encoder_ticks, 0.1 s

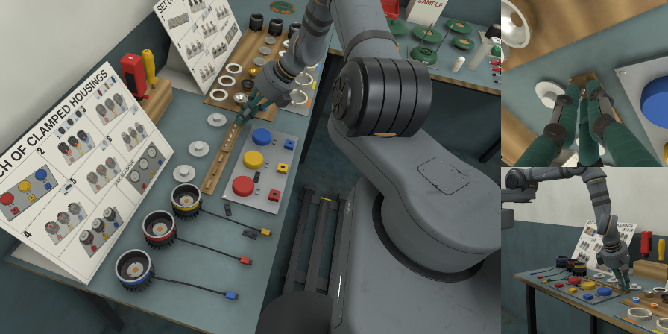R joints 43 28 72 92 57 37 112, 439 -434 831, 47 12 -88, -85 -23 -48, 11. Torso joints 870. Base. Camera 272 286 1521, 10 -62 -78, -96 -28 10
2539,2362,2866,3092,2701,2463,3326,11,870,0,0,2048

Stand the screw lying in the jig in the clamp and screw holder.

2539,2362,2866,3092,2701,2463,3325,26,870,0,0,2048
